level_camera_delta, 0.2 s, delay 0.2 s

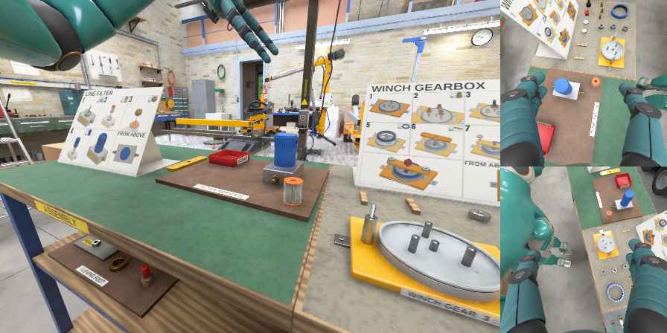R 261 -262 9, -50 78 37, 59 -1 81, 126, tips 0 -75 146, 12 74 147, -12 74 147. L 21 -113 435, 64 75 -16, -32 7 -94, 112, tips 0 64 148, 12 -65 149, -12 -65 149. Base. Head 46 17. Camera 205, 0 30 95, 100 0 0

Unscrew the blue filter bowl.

R500500500500500500500 L521534520514510519495t500498497i500503498m500503498 B500500500 E499500
